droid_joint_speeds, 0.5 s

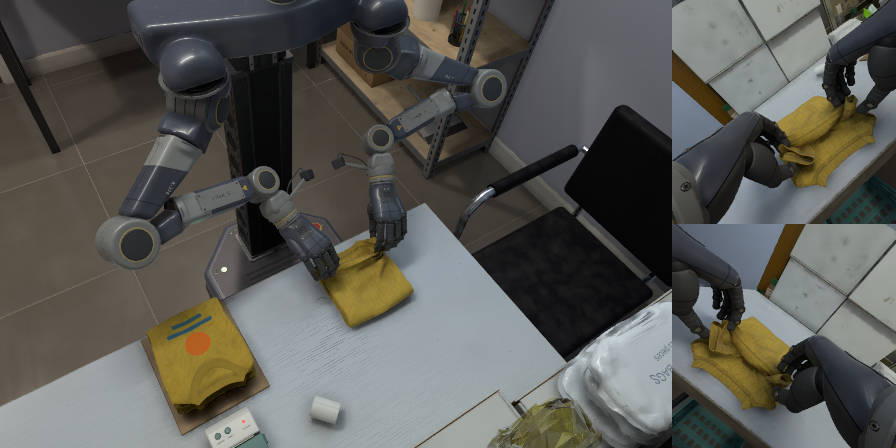R joints 50 65 -139 131 -21 -74 105, 357 -67 50, 30 20 -94, 92 19 33, 24, tips 15 27 124, 21 66 125, 4 66 125, -13 66 122, -28 67 109. L joints 59 64 -138 130 -22 -64 97, 361 71 50, 29 -21 -93, -91 25 -34, 24, tips 15 -27 125, 21 -66 125, 4 -66 125, -13 -65 121, -28 -67 109. Torso joints 505. Base. Camera 875 -441 1070, -48 36 -80, 52 85 7

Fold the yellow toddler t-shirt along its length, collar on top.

[-0.10, 0.39, 0.50, 0.12, 1.05, 0.23, -0.35, 0.60, 0.000, -0.017, 0.000, 0.000, 0.017, 0.000, 0.000, 0.019, 0.000, 0.000, 0.019, 0.000, -0.001, 0.019, 0.000, -0.25, 0.46, 0.52, 0.11, 1.15, 0.12, -0.30, 0.61, 0.000, 0.018, 0.000, -0.001, -0.018, 0.000, 0.000, -0.018, 0.000, 0.000, -0.019, 0.000, 0.002, -0.017, 0.000, 0.000, 0.000, 0.000, 0.000]
